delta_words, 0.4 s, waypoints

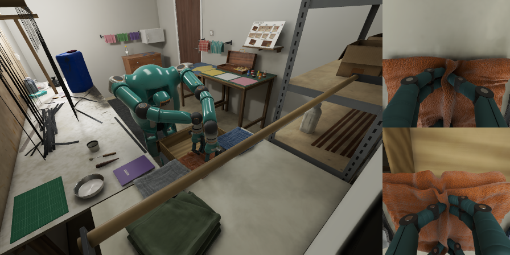R 13 713 810, 5 100 -8, 73 2 68, 2, tips 0 -9 143, 12 10 145, -12 11 146. L 89 713 714, 6 100 -7, -81 1 -58, 3, tips 0 10 143, 12 -10 144, -12 -11 145. Base. Camera 1554, -3 54 84, 100 5 0

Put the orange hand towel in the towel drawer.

R up 13 tipaway 0 close 2t500517491i500485494m500483493 L up 13 near 1 close 3t500481490i500514494m500515494 B500500500
